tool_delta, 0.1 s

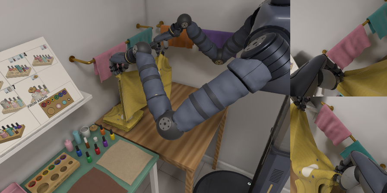R 40 468 1071, -14 98 10, -95 -16 25, 0, tips 16 33 123, 21 47 125, 4 44 124, -13 47 121, -28 49 109. L -155 445 855, -28 93 24, 70 37 -60, 0, tips 14 -40 124, 22 -50 126, 4 -48 126, -12 -47 122, -27 -49 110. Base. Camera 858, -5 58 82, 100 8 0

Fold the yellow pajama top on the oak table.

R482515500497499502500t505538480i496478488m501492495r500500500l500500500 L502496499502498495500t507461477i495526486m501512492r500500500l500500500
